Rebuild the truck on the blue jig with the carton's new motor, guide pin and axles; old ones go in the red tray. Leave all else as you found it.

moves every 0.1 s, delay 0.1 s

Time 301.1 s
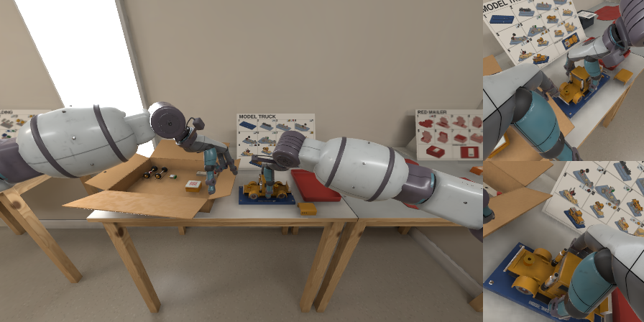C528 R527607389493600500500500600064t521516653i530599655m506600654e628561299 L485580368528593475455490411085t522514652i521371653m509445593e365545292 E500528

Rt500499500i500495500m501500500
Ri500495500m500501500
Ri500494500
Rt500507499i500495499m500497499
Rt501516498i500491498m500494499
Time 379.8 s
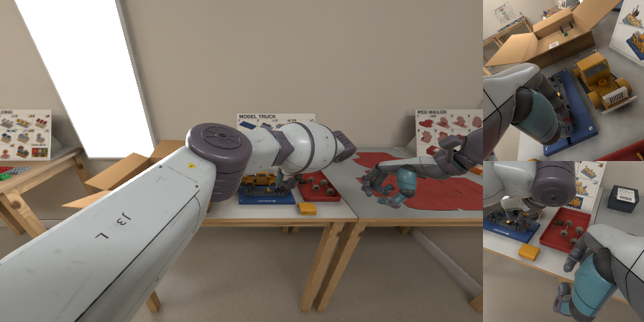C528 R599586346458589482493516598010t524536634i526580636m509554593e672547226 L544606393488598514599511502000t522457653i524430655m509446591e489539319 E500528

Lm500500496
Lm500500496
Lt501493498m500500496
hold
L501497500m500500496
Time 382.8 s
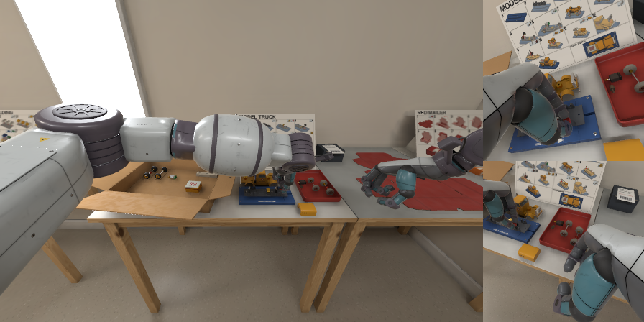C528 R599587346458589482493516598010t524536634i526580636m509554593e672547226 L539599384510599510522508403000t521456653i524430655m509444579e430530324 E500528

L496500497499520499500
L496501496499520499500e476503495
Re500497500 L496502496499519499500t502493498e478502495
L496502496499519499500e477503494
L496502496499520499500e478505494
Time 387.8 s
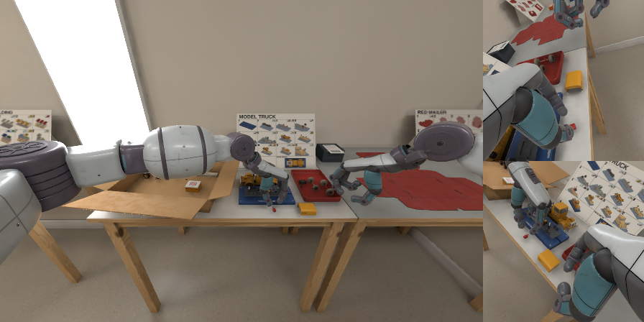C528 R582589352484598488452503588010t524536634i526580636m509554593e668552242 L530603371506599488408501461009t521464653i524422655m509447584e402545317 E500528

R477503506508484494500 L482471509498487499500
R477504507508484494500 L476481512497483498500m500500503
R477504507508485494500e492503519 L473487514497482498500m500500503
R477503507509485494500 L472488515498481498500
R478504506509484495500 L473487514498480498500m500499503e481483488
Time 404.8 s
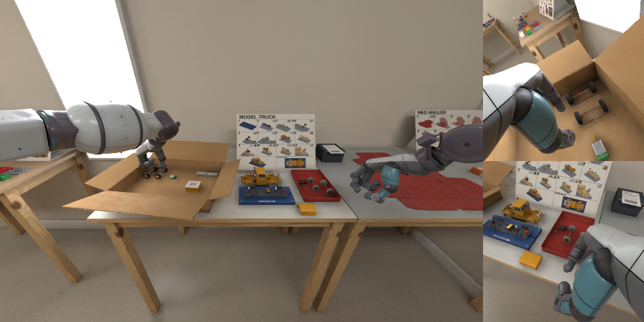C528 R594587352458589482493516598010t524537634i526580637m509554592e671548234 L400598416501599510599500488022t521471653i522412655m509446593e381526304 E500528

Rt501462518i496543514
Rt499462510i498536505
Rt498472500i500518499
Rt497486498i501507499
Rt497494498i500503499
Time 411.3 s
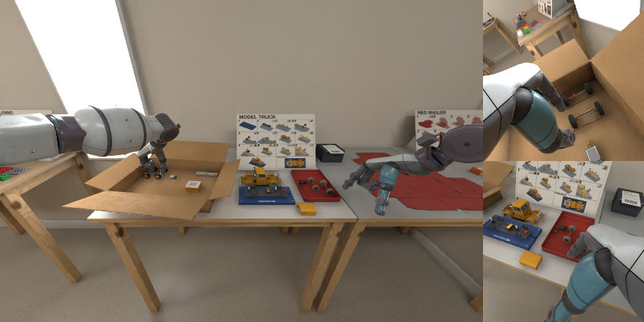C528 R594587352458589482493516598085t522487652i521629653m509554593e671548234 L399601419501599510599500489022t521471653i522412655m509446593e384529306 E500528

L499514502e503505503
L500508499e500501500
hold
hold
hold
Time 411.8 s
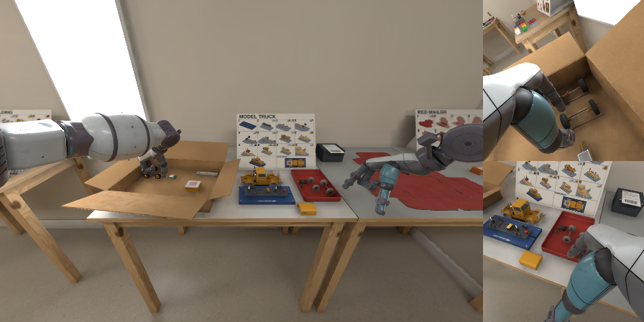C528 R594587352458589482493516598085t522487652i521629653m509554593e671548234 L397608421500599510599501489022t521471653i522412655m509446593e385531307 E500528

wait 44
Lt500498500i500502500
Lt500495500i500505500
hold
Lt500496500i501505500
Lt500497500i501505500
Lt500497500i501505500
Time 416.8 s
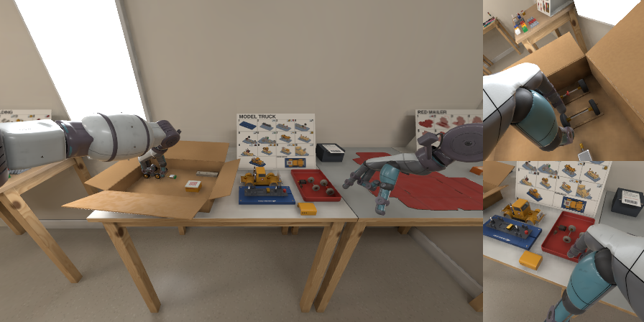C528 R594587352458589482493516598085t522487652i521629653m509554593e671548234 L397608421500599511599501489015t522467653i523417655m509446593e385531307 E500528

Lt500501500i500501500
Lt500497499i500504499m500500499
Lt501492498i501508498m500501496
Lt501488497i502511497
Lm500500496
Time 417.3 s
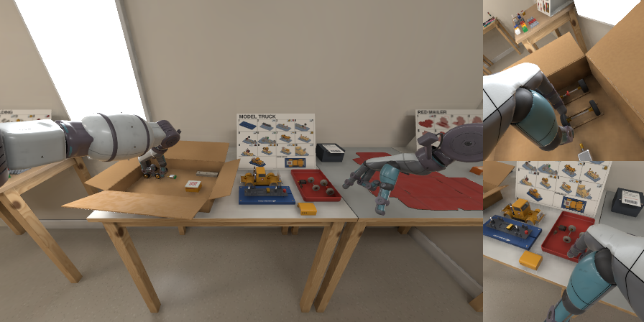C528 R594587352458589482493516598085t522487652i521629653m509554593e671548234 L397608421500599511599501489012t522465653i523421655m509446591e385531307 E500528

Lt500489498i501511497m500500496
Lm500500496
Lt501490498m500500496
Lt502489497m500500496
hold
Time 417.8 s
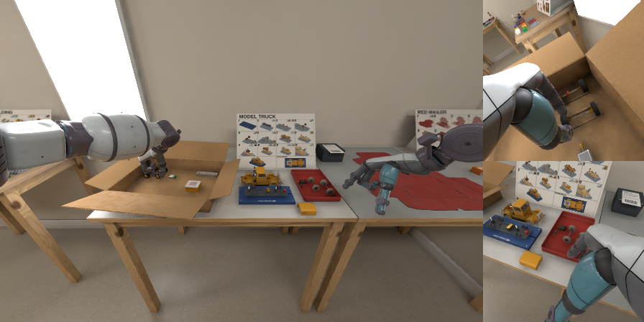C528 R594587352458589482493516598085t522487652i521629653m509554593e671548234 L397608421500599511599501489008t521463653i524423654m509446585e385531307 E500528

L500499500i501510498m500500496
L500494500
L500487501
L500478501t501491498i502510497m500499498
L500469500
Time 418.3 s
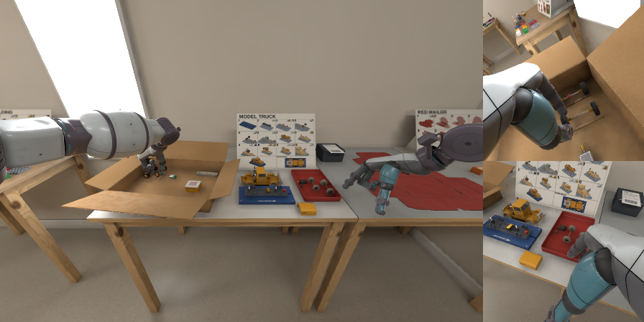C528 R594587352458589482493516598085t522487652i521629653m509554593e671548234 L397604422500599511599501489007t522462652i523423655m509446580e385530307 E500528

L501457500e499480497
L504451499e503474497
L516453496
L529463492499500499500
L541477489499499499500
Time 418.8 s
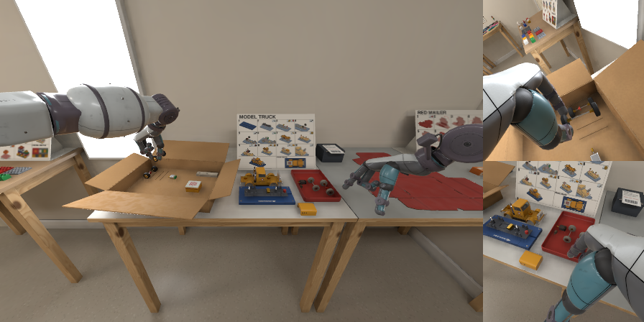C528 R594587352458589482493516598085t522487652i521629653m509554593e671548234 L402582420501599511599501489008t522462653i524424655m509445579e385520306 E500528

L548490487499498499500e515490506
L553499485499499499500
L554500485499499498500
L554501485e519498510
L554501485499498498500e522496510
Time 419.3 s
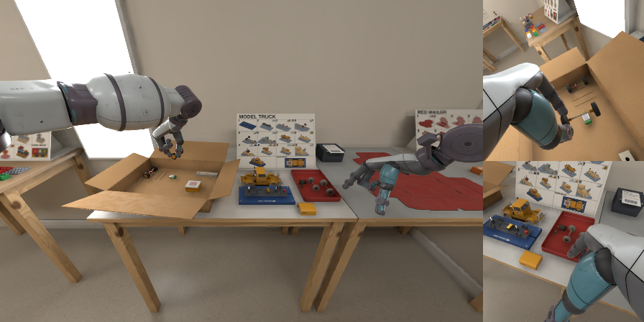C528 R594587352458589482493516598085t522487652i521629653m509554593e671548234 L428578413503599511600498491008t522462653i524424655m509445579e392516308 E500528

L553501485e524497511
L553502484499499498500e523500511
L554500485499499498500e523499509
L553501485499499498500e527500511
L553501485499499498500e531491509
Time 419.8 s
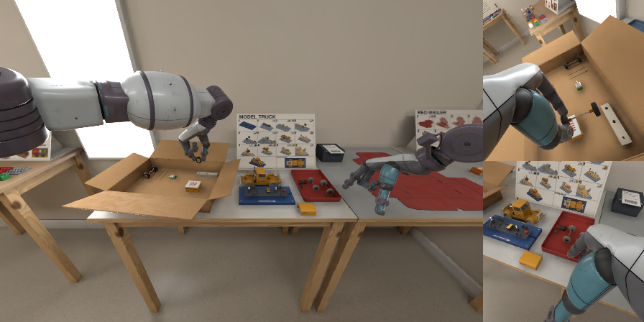C528 R594587352458589482493516598085t522487652i521629653m509554593e671548234 L457578405505599511600495494008t522462653i524424655m509445579e404514314 E500528

L553501485499499498500e533486507
L553499485499498498500e535490508
L553500485t503490497i501509497m500499500e535496508
L553500485500499498500e538487505
L553501485499499498500e539489504
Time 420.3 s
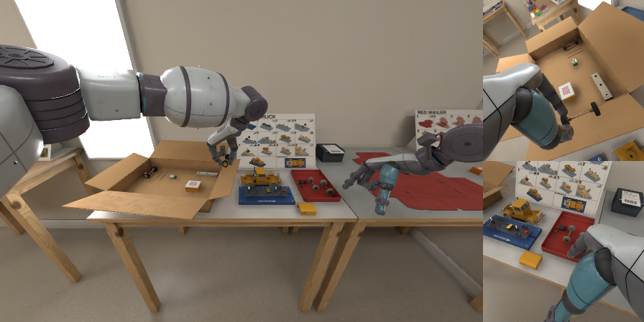C528 R594587352458589482493516598085t522487652i521629653m509554593e671548234 L485579398508599510600493496008t522462652i524424654m509444579e421510318 E500528

L553499485499499498500e538494504
L552501484499499498500e537501505
L552499486500499498500t500491498
L552501485500499498500
L553502485500499498500e539505502
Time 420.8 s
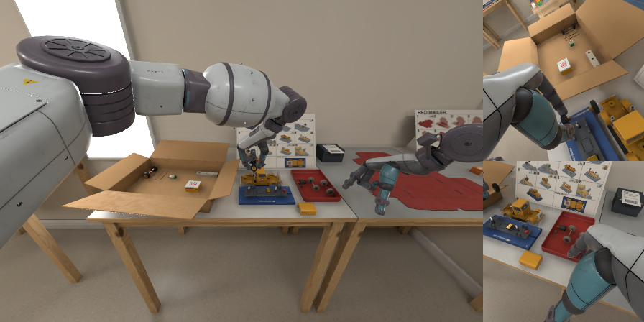C528 R594587352458589482493516598085t522487652i521629653m509554593e671548234 L513579390511599510599490498008t523462652i524423654m509444579e442508320 E500528

L551505485500499499500e541506501
L546513487500499499500
L537524490500499498500e524530506
Re500497500 L522536494e510547510
L507543498e499551510
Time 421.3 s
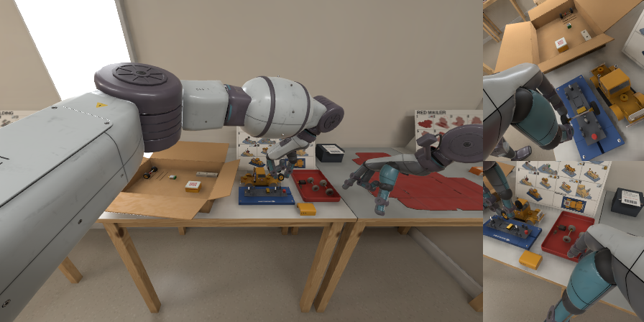C528 R594588352458589482493516598085t522487652i521629653m509554593e670549234 L537586384513599510599487500008t522462653i524424654m509444579e460516322 E500528

L500537500e495542507
L499522500e497525504
L500509499
hold
hold
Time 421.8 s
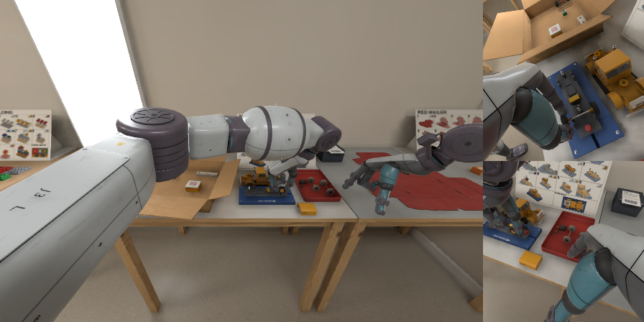C528 R594587352458589482493516598085t522487652i521629653m509554593e671548234 L538599383513599510599487500008t522462653i524424654m509444579e461532325 E500528

L500501500
hold
hold
hold
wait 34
L501503500502498500500e500497499
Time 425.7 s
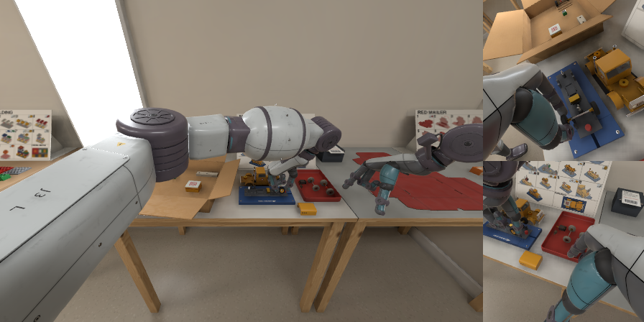C528 R594587352458589482493516598085t522487652i521629653m509554593e671548234 L538599383513599510599487500008t522462653i524424654m509444579e460532325 E500528

L501506499505497500500e499495499
L501508499e501499500
L500508500e500501500
L499507500
L500505499
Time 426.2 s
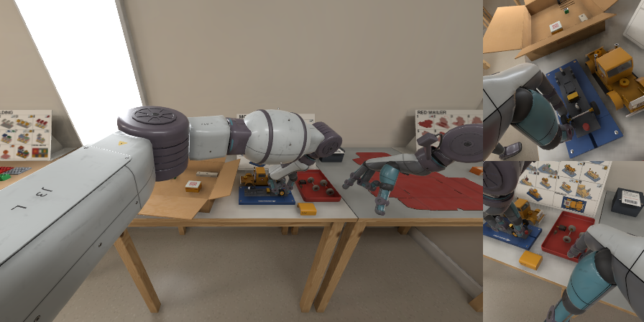C528 R594587352458589482493516598085t522487652i521629653m509554593e671548234 L538603383513598515599487502008t522462653i524424654m509444579e461532325 E500528

L500504499
L500504499
L500503502
L500502504e501509501
L500501503
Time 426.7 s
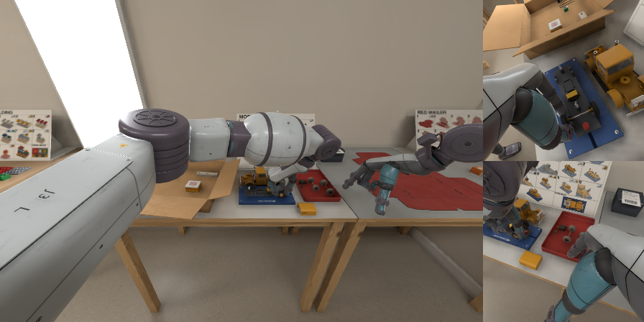C528 R594587352458589482493516598085t522487652i521629653m509554593e671548234 L538605383512598515599487502008t522462653i524424654m509444579e461533325 E500528

L500503501
L500502500
L500504499
hold
Lt502489498i501508498
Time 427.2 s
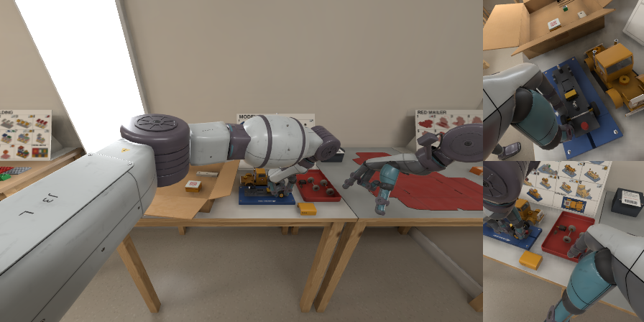C528 R594587352458589482493516598085t522487652i521629653m509554593e671548234 L538606384512598515599487502008t522463653i524424654m509444579e461535325 E500528

hold
hold
hold
Lt502492498i501506499
L500501500t500497499i500502499
Lt500501500i500499500
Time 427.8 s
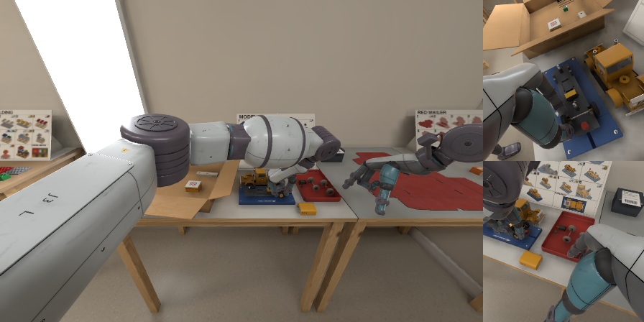C528 R594587352458589482493516598085t522487652i521629653m509554593e671548234 L538606384512598515599487502008t522462653i524424654m509444579e461535325 E500528

hold
Lt500501500i500499500
L500500500i500498500
L500495500t500502500i499496500
L500488500t500506499i499491500m500501504
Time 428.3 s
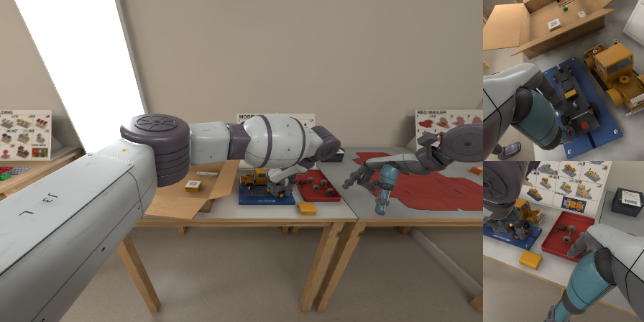C528 R594587352458589482493516598085t522487652i521629653m509554593e671548234 L538606384512598515599487502012t522466653i524422654m509444579e461535325 E500528

L500483500t499508499i498489500m500502508
L500484500t500506500i499493501m500502509
L500491500t500502501m499501509
Lm499500506
Lm500500503
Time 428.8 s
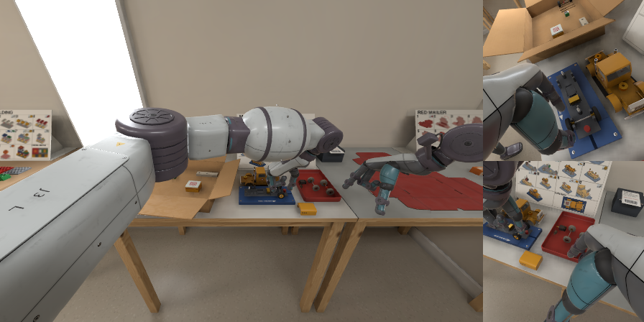C528 R594587352458589482493516598085t522487652i521629653m509554593e671548234 L538599384513598515599487502024t521473653i522411655m509446588e460532325 E500528

L500500500m500499502
hold
hold
Lm500500501
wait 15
L500493500t500497500i500503500e500487498
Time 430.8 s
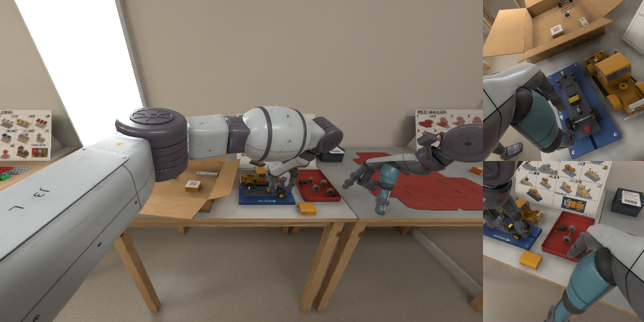C528 R594587352458589482493516598085t522487652i521629653m509554593e671548234 L538599383513598515599487502023t522472654i522411655m509446593e460532325 E500528

L499484500t500496499i500504499e500478497
L494470501t500492498i501508498m500500498e499462495
L486463503500500501500t500499500i500502500m500500501e494458493
Re500501500 L472463507500501503500m500500501e486457492
L459475510499501505500m500500501e477464491
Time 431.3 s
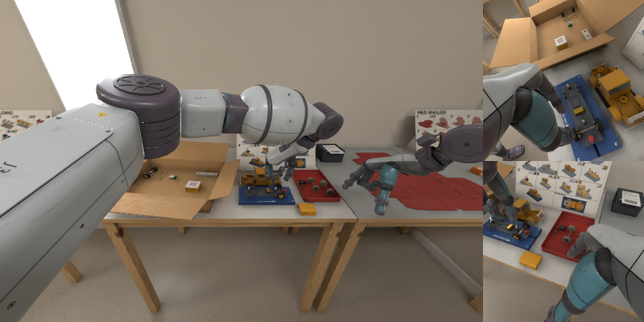C528 R594588352458589482493516598085t522487652i521629653m509554593e671548234 L534587385512598516599488502016t522467653i523417654m509446592e459519323 E500528

L450487513499501505500e472477495
L448494513500501505500e467487497
L447499513500501506500e468494498
L447500512500502506500e467495497
L448500512499502506500e469495496
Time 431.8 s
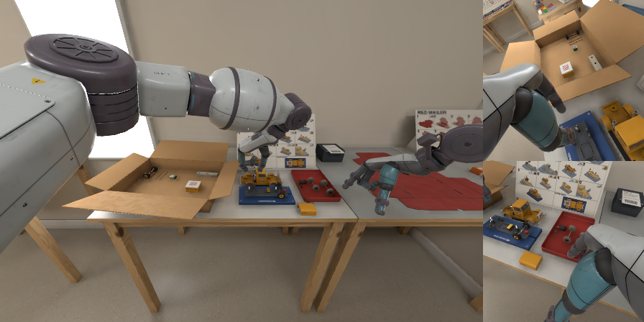C528 R594587352458589482493516598085t522487652i521629653m509554593e671548234 L507581391503599515600497500018t521469654i522415655m509446593e444507320 E500528

L448499513500501506500e470495495
L448500513500501506500e472496495
L447500513500501506500e471497494
L448499512500501505500e472497494
L448500512500501506500e473497493
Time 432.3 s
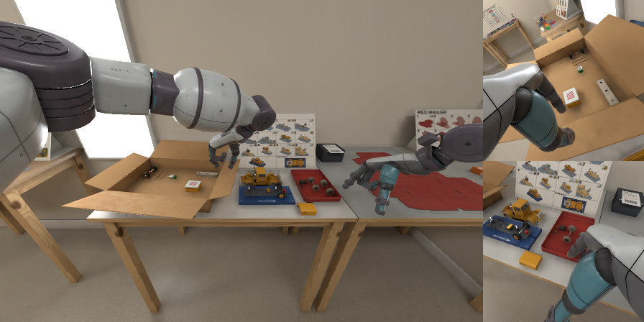C528 R594587352458589482493516598085t522487652i521629653m509554593e671548234 L478580397493599514600507497018t521469654i522415655m509446593e428505318 E500528

L448499513500501506500e475497493
L448501513500501506500e475498492
L448500513501502506500e474498491
L448500512501502506500e472504492
L447500512500501505500e472506492
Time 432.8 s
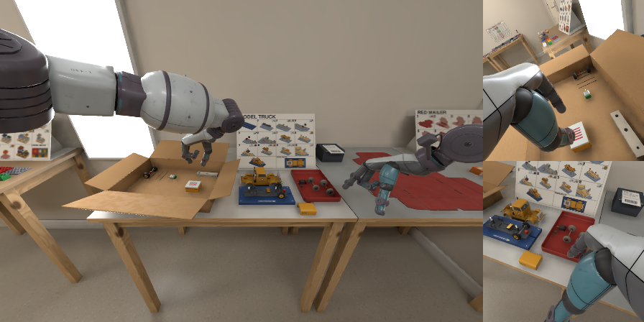C528 R594587352458589482493516598085t522487652i521629653m509554593e671548234 L450580403483598514598518494018t521469654i522415655m509446593e414504314 E500528

L447501512500501505500e476503492
L448500513501501506500e479500491
L448500513501502506500e479503492
L448500513500502506500e481502492
L447501512500501506500e483503493
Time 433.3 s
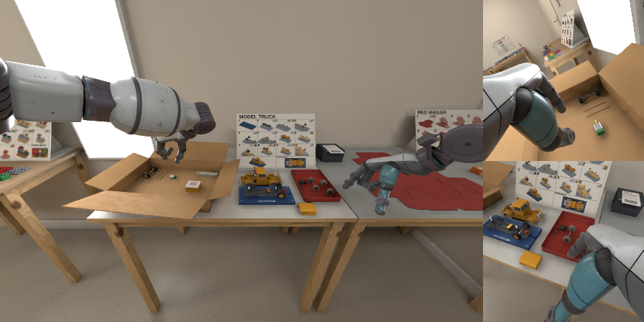C528 R594587352458589482493516598085t522487652i521629653m509554593e671548234 L421580410475596514596527492018t521469654i522415655m509446593e401506310 E500528

L448500512501501506500e479510493
L449502513501502505500e476516493
L452509512501502505500e481517496
L457519510501501505500e487515497
L473529506e489526502
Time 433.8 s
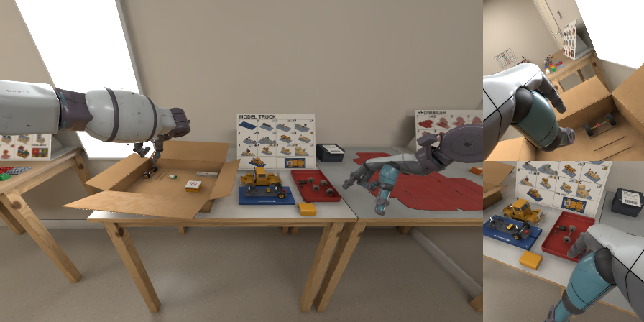C528 R594587352458589482493516598085t522487652i521629653m509554593e671548234 L394583416466593514593536490018t521469654i522415655m509446593e391511306 E500528

L489535503e491530503
L497532501e497522504
L500522500
L501509500
hold
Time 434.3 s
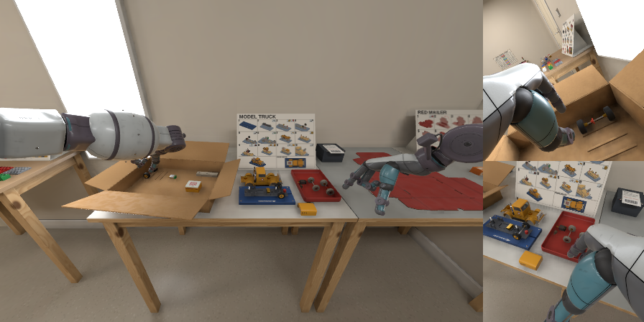C528 R594587352458589482493516598085t522487652i521629653m509554593e671548233 L388596417464592515592538490018t521469654i522415655m509446593e387522307 E500528

hold
hold
hold
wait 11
L499504503500500501500
L498509507
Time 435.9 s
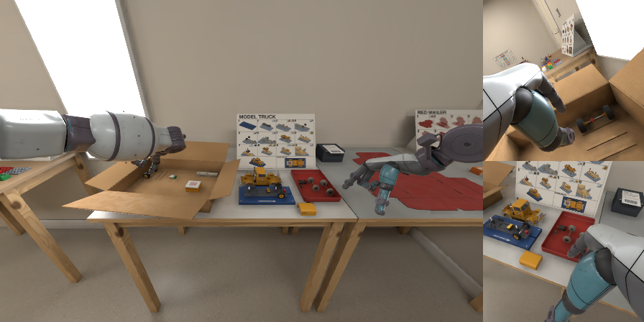C528 R594587352458589482493516598085t522487652i521629653m509554593e671548234 L388597417464592515592538490018t521469654i522415655m509446593e387523307 E500528

L496515511
L494517513
L494517509
L496513504
L496511501
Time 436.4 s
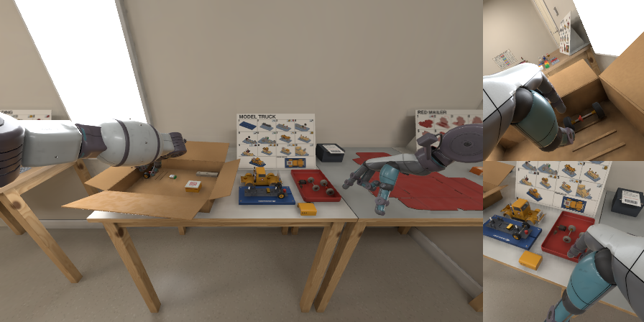C528 R594587352458589482493516598085t522487652i521629653m509554593e671548234 L386604422463592515592538490018t521469654i522415655m509446593e391528310 E500528

L496509501e502503502
hold
L500502500
hold
hold
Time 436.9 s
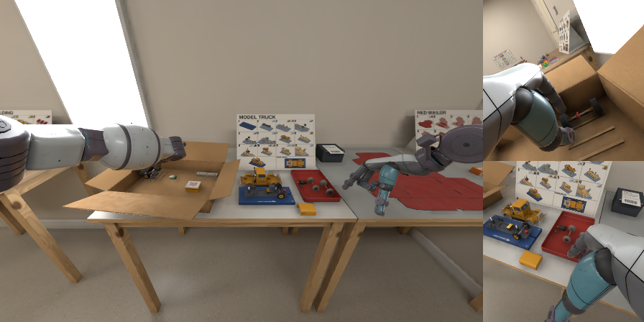C528 R594588352458589482493516598085t522487652i521629653m509554593e671549234 L385608423463592515592538490017t522468653i522415655m509446593e391530311 E500528

hold
Lt499501500
hold
hold
hold
hold
Lt499502500
hold
hold
hold
hold
hold
hold
hold
hold
hold
Lt498502500
hold
hold
hold
hold
hold
Lt498502501
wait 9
Lt498503500
Lt499501500i500502500
Lt500496500i501505500
Lt500495500i501506500
Lt500495500i501506500
Lt500495500i500501500
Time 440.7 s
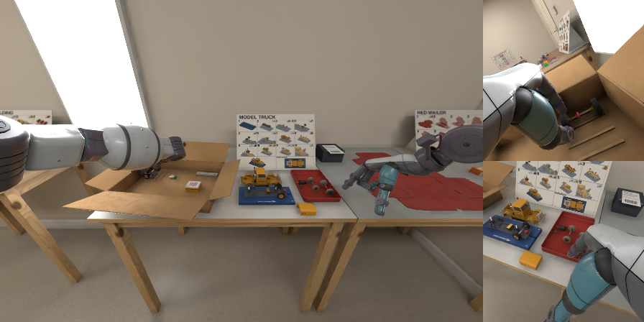C528 R594588352458589482493516598085t522487652i521629653m509554593e671549234 L385608423463592515592538490012t521465654i523419655m509446593e391530311 E500528

Lt500498499i500504499
Lt500494498i501508498m500500498
Lt501490497i502513496m500501496
Lt501489497i502513496
Lt501489497m500500496
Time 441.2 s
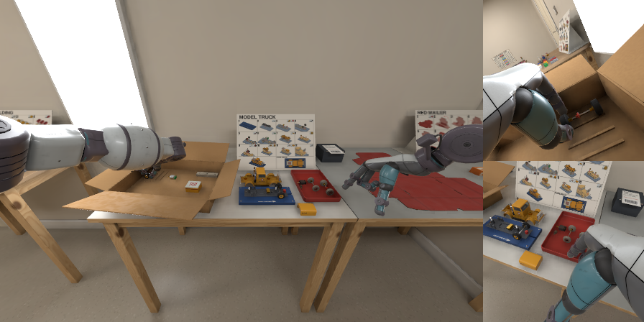C528 R594587352458589482493516598085t522487652i521629653m509554593e671549234 L385608423463592515592539490009t521463653i523422655m509446591e391530311 E500528

Lt501489497m500500496
Li501509498m500500496
Lm500500496
hold
Lm500500496
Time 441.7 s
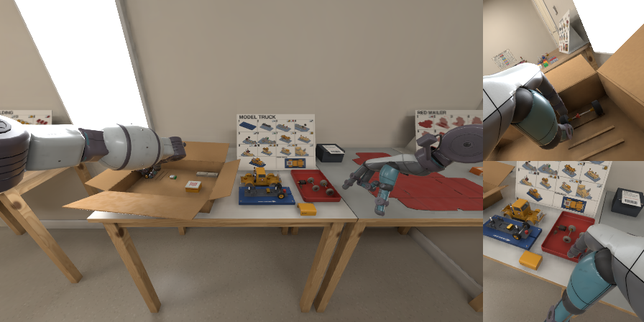C528 R594587352458589482493516598085t522487652i521629653m509554593e671549234 L385608423463592515592538490006t521461652i524424654m509446584e391530311 E500528

L501497500
L502492500t501490498m500500497
L503483500m500499498
L502473500
Re500501500 L502462500t502489497i502510497m500498498e499480496
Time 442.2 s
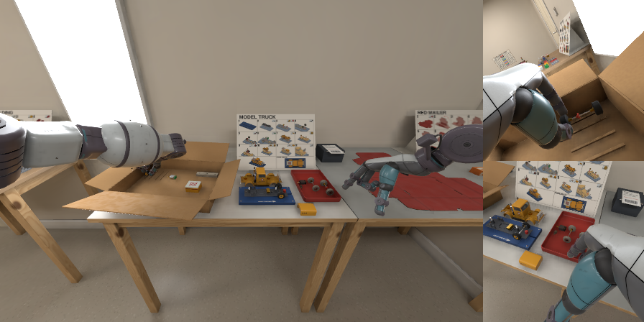C528 R594588352458589482493516598085t522487652i521629653m509554593e671549234 L386605422463592515592538489006t521461653i524424654m509446580e391529311 E500528

L503452499e500474496
L510448497499499499500e500473493
L523455492499499497500e503476496
L537468488499499496500e506481498
L547483486499499495500e510489503
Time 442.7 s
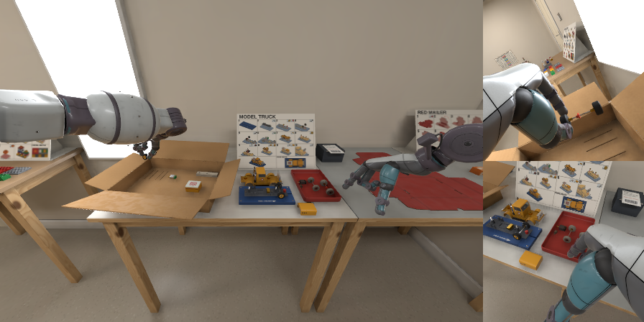C528 R594587352458589482493516598085t522487652i521629653m509554593e671549234 L393580420466593515593536490007t521461653i524424654m509444578e390516308 E500528

L552495483499498494500e512494505
L554500483499498493500e514495506
L555500483499498493500e516496507
L556500482499498493500e517500509
L555500482499498493500e515500507
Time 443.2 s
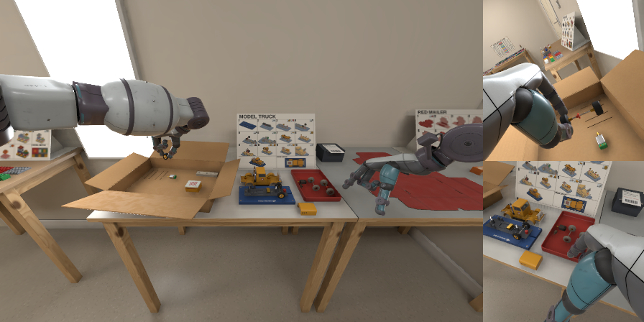C528 R594587352458589482493516598085t522487652i521629653m509554593e671549234 L418577412475596514596526492007t521461653i524424654m509444578e396511309 E500528

L555501482498498493500e518500508
L554501482498498493500e521494507
L555502482498498493500e525488506
L555500482499498493500e526490507
L556500482499498492500e526492507
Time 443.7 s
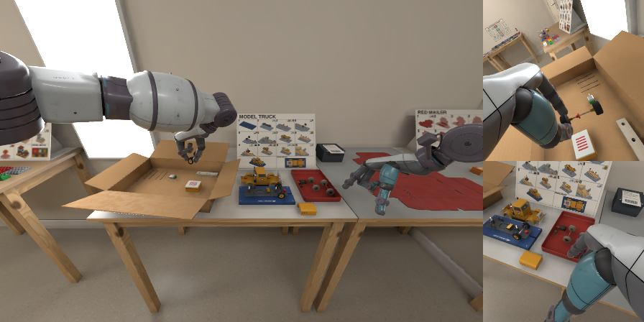C528 R594587352458589482493516598085t522487652i521629653m509554593e671549234 L450577402487598512599513495006t521461653i524424654m509444578e406509313 E500528

L555501482499499492500e527488505
L554501482499499493500e528490505
L554501482499498493500e527498507
L555500483498498493500e529497506
L554500483498498493500e533489503
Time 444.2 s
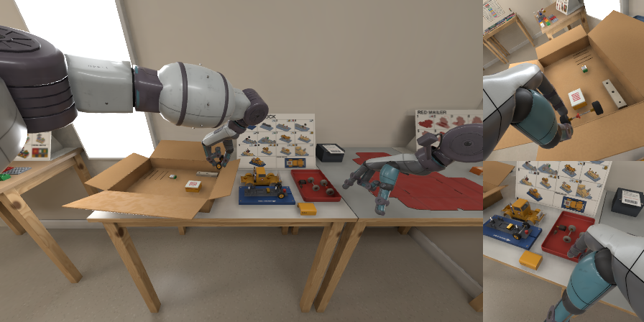C528 R594587352458589482493516598085t522487652i521629653m509554593e671549234 L480577393499599512600501498006t522461653i524424654m509444578e420505316 E500528

L554501482499499493500e530491502
L552505482499499493500e525501504
L547515484499499493500e523510507
L537526488499499495500e519517508
L521539494500499497500e512521508
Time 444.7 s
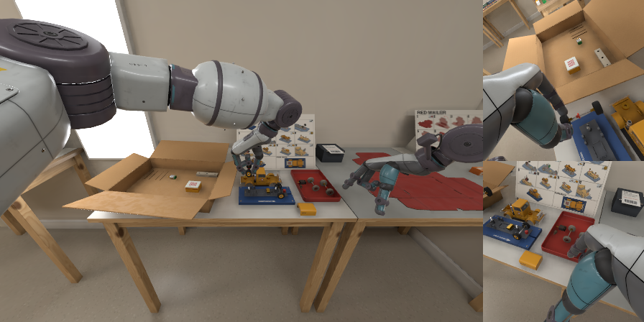C528 R594587352458589482493516598085t522487652i521629653m509554593e671549234 L507582384511599511599489500006t522461653i524424654m509444578e436504319 E500528

L508543498e503523507
L500533500e500517505
L499520499500500499500t503490497i501510497e500510503
hold
hold
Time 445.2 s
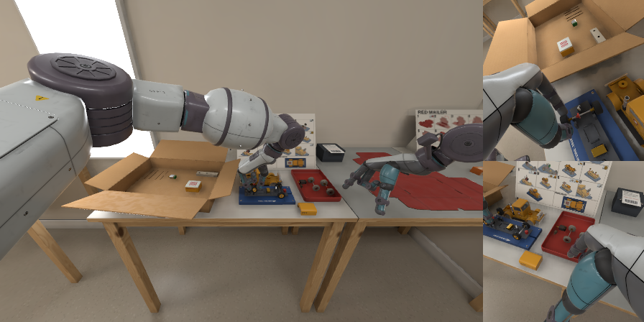C528 R594587352458589482493516598085t522487652i521629653m509554593e671548234 L511598383512599511599487501007t522461653i524424654m509444578e440513322 E500528

hold
hold
hold
L500501500
hold
L500500500
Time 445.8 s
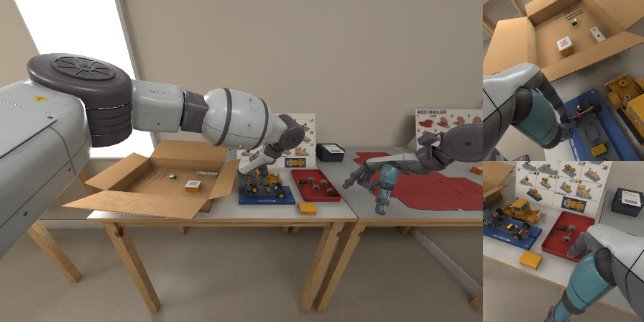C528 R594587352458589482493516598085t522487652i521629653m509554593e671549234 L511598383513599511599487501007t523461652i524424654m509444578e439513322 E500528

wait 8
Lt500490497
hold
hold
hold
hold
